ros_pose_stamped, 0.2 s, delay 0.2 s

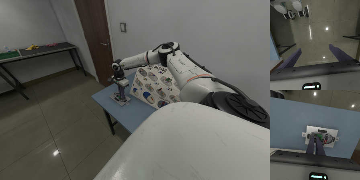R 524 -418 54, 0 0 -100, 100 -7 0, 9. L 519 319 420, 0 0 -100, 0 100 0, 128. Base. Head -52 40. Camera 122 -67 552, 47 -61 -64, -79 -61 0
right_pose: {position: {x: 0.5235, y: -0.4184, z: 0.0538}, orientation: {x: 0.730, y: 0.683, z: -0.001, w: 0.001}}
right_gripper: {position: 0.0086}
left_pose: {position: {x: 0.5187, y: 0.3187, z: 0.4203}, orientation: {x: -0.001, y: 1.000, z: 0.000, w: 0.000}}
left_gripper: {position: 0.1280}
base: {forward: 0.0000, left: 0.0000, turn_left: 0.000}
head: {pan: -0.915, tilt: 0.697}

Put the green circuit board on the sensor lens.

right_pose: {position: {x: 0.5238, y: -0.4188, z: 0.0424}, orientation: {x: 0.733, y: 0.681, z: -0.004, w: -0.002}}
right_gripper: {position: 0.0061}
base: {forward: -0.0002, left: 0.0001, turn_left: 0.000}
